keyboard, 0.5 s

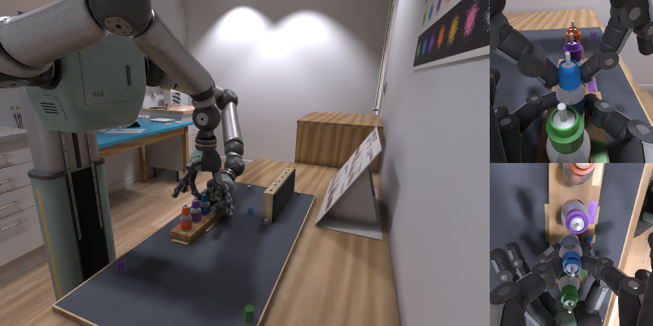R -113 337 762, -5 100 2, -96 -5 26, 13, tips 0 -16 144, 23 84 142, 0 15 146, -23 79 144. L -111 377 768, -34 27 -90, -92 13 38, 22, tips 0 21 144, 23 -80 144, 0 -19 146, -23 -78 145. Base. Camera 440, 1 29 96, 100 -2 0

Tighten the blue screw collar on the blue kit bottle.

R> q3 x13 thumb 0 -21 14 index 0 -3 2 middle 0 32 25 ring 0 -3 1 L> a1 r1 x15 thumb 0 20 10 index 0 1 0 middle 0 -26 17
